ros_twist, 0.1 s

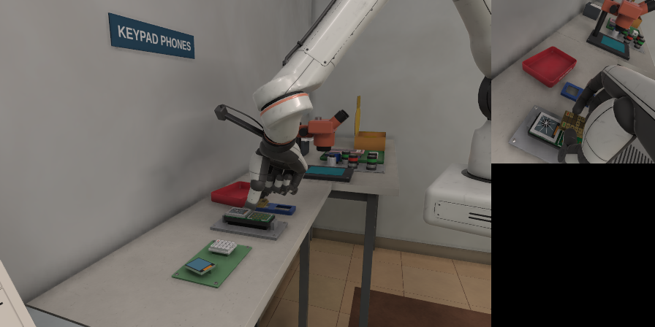R 505 311 812, 28 9 -96, 32 -95 0, 16, tips 24 39 155, 24 91 156, 9 61 95, -14 58 84, -30 58 76. Base. Camera 53 887 1070, 63 -75 -21, -77 -64 -2

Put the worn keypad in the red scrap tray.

twist: {linear: {x: 0.167, y: -0.126, z: 0.009}, angular: {x: -0.06, y: 0.21, z: 0.37}}
gripper: {position: 0.002}
thumb: {thumb_x: 0.000, thumb_y: 0.000, thumb_z: 0.000}
index: {index_x: 0.000, index_y: 0.000, index_z: 0.000}
middle: {middle_x: 0.010, middle_y: 0.002, middle_z: -0.023}
ring: {ring_x: 0.004, ring_y: 0.006, ring_z: -0.023}
little: {little_x: -0.007, little_y: 0.009, little_z: -0.017}
cmd_vel: {linear: {x: 0.000, y: 0.000}, angular: {z: 0.00}}
